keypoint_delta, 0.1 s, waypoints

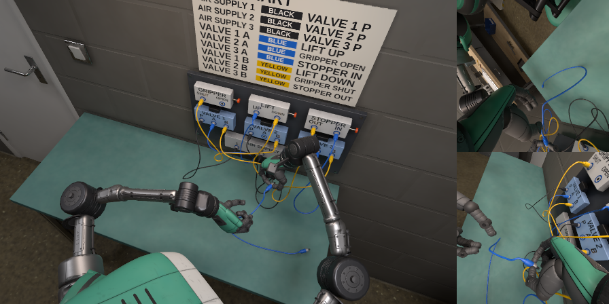R 133 878 510, 9 94 -32, -64 30 71, 1, tips 17 35 106, 19 57 108, 6 45 63, -10 43 56, -22 41 51. L 42 872 426, 66 45 60, -33 -54 77, 31, tips 15 -24 124, 24 -70 125, 6 -70 125, -10 -41 66, -21 -39 59. Base. Camera 1104, -1 80 59, 100 1 0

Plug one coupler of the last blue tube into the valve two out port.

R500500500497501503503499497t500508497i502490494m500500500r500500500l501499502 L516515502508457507508463525t500498500i500501500m500501500r500501500l500500501 B500500500
